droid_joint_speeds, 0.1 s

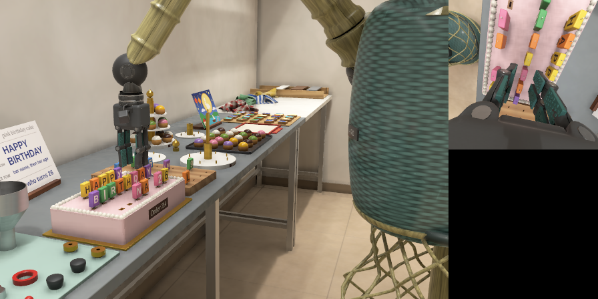R joints 142 -3 1 109 4 -33 113, 716 -197 140, 1 0 -100, 91 -41 1, 34. Torso joints 654. Base. Camera 542 973 447, -5 -97 -23, -100 6 0

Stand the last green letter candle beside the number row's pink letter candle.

[-0.07, 0.30, -0.24, -0.14, -0.15, -0.07, -0.25, 0.69, -0.006, 0.000, 0.000, 0.00]
